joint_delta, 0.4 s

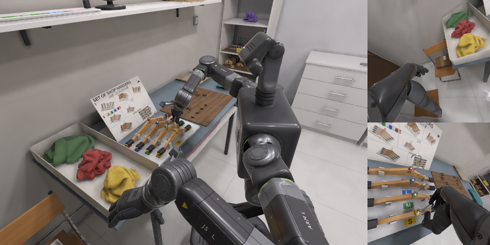R joints 106 51 -108 129 66 -106 137, 400 -264 169, 0 0 -100, 48 -88 0, 10, tips 17 29 106, 18 65 108, 7 43 74, -10 40 66, -21 39 59. L joints 65 101 -41 131 87 -71 36, 355 382 294, 0 0 -100, -100 0 0, 96, tips 15 12 123, 21 -106 124, 4 -106 125, -13 -107 122, -28 -104 102. Torso joints 250. Base. Camera 186 653 806, 15 -81 -57, -98 -18 0

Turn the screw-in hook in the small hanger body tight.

R513485476487522504537499t502500500i500499499m500500500l500501499 L496501494501495506501500 T503 B500500500
